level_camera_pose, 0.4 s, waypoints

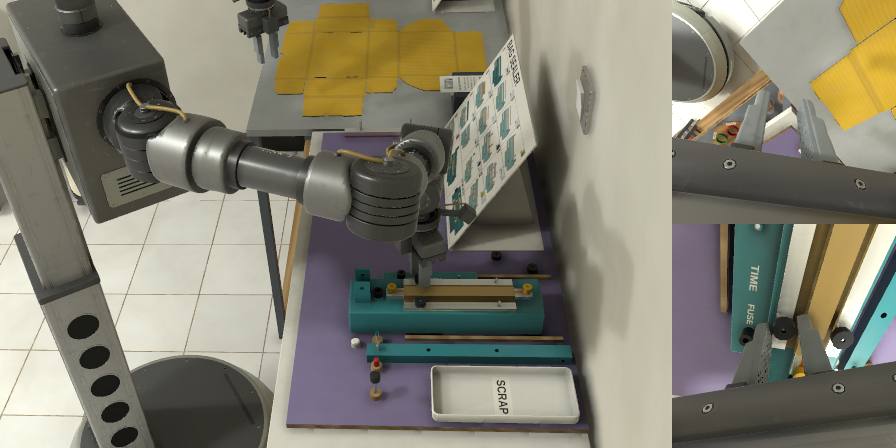R 96 1076 1099, 0 100 0, 36 0 -93, 26. L -220 988 1785, 0 100 0, 82 0 58, 28. Base. Camera 1973, -4 65 76, 100 6 0
R524769525500600500536500407026 L445747696500600500582500558028 B500500500

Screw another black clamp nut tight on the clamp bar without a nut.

R524769525500600500598500479026
